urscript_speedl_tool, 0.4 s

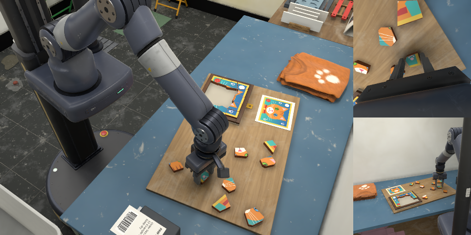R 81 766 452, 0 100 0, -76 0 -65, 43. Base. Camera 798, 0 75 66, 100 0 0

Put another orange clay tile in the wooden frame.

speedl(in_tool([0.002, 0.001, -0.023, 0.00, 0.00, 0.00]), a=5)
rq_move(180)
set_base([0.000, 0.000, 0.000])
